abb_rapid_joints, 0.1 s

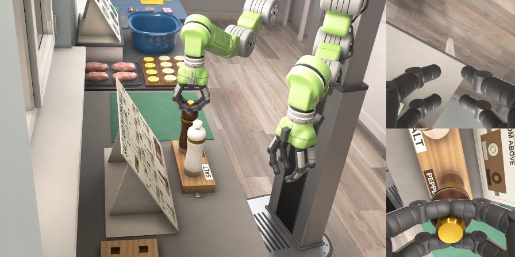R joints -35 12 40 66 108 161 168, 470 81 189, 0 0 -100, 91 -42 0, 0, tips 18 -6 130, 18 6 130, -18 6 130, -18 -6 130. L joints 45 -9 76 51 107 162 -13, 384 502 229, 0 0 -100, -26 97 0, 21, tips 18 18 147, 18 -18 147, -18 -18 146, -18 18 147. Torso joints 766. Base. Camera 994 1253 887, -36 -78 -51, -92 37 8
T_ROB_R: MoveAbsJ [-35.4,11.8,40.1,65.6,108.3,161.5,168.3], vmax, fine, tool0;
T_ROB_R: g_MoveTo 0.0;
T_ROB_R: Set_thumb [18.3,-5.8,130.3];
T_ROB_R: Set_index [18.4,5.7,130.1];
T_ROB_R: Set_middle [-18.4,5.7,130.0];
T_ROB_R: Set_ring [-18.4,-6.0,130.0];
T_ROB_L: MoveAbsJ [45.0,-9.5,75.9,51.2,106.9,162.5,-12.8], vmax, fine, tool0;
T_ROB_L: g_MoveTo 20.8;
T_ROB_L: Set_thumb [18.3,18.5,146.6];
T_ROB_L: Set_index [18.4,-18.4,146.9];
T_ROB_L: Set_middle [-18.4,-17.9,146.4];
T_ROB_L: Set_ring [-18.4,18.1,146.6];
Set_torso [766.0];
Set_base [0.0,0.0,0.0];

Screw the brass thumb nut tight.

T_ROB_R: MoveAbsJ [-35.4,11.6,40.8,64.9,108.8,160.9,165.6], vmax, fine, tool0;
T_ROB_R: Set_thumb [18.3,-9.3,129.8];
T_ROB_R: Set_index [18.4,8.2,129.1];
T_ROB_R: Set_middle [-18.4,8.2,129.1];
T_ROB_R: Set_ring [-18.4,-8.5,129.0];
T_ROB_L: MoveAbsJ [45.0,-9.4,75.9,51.2,106.9,162.5,-12.8], vmax, fine, tool0;
T_ROB_L: g_MoveTo 21.2;
T_ROB_L: Set_thumb [18.3,18.3,146.6];
T_ROB_L: Set_index [18.4,-18.8,146.2];
T_ROB_L: Set_middle [-18.4,-17.3,146.4];
T_ROB_L: Set_ring [-18.4,17.9,146.6];
Set_base [0.1,-0.1,0.0];
